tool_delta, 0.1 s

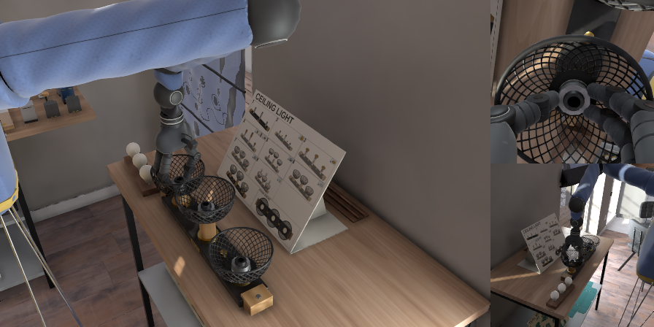R -199 768 1084, 0 100 1, -72 1 -70, 32, tips 0 -28 177, 15 28 178, -15 25 178. Base. Camera 877, -1 55 83, 100 2 0

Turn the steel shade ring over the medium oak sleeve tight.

R500501500500500547485t500510497i500492498m500493498 B500500500
